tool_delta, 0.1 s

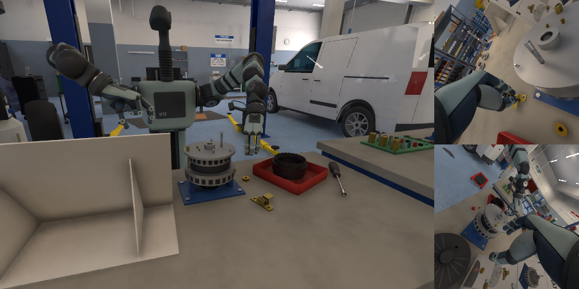R -223 142 602, 21 98 4, 96 -22 20, 53, tips 13 7 104, 20 72 105, 6 72 106, -8 34 55. L 101 242 641, -1 100 -1, 17 1 99, 2, tips 12 -32 104, 18 -45 106, 3 -47 105, -11 -39 103. Base. Camera 384, 0 33 95, 100 -1 0

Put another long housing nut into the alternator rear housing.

R500500500500500500501t500500500i500500500m500500500r500500499 L512492470500500482498t501492497i499505498m500504498r500500500 B500500500
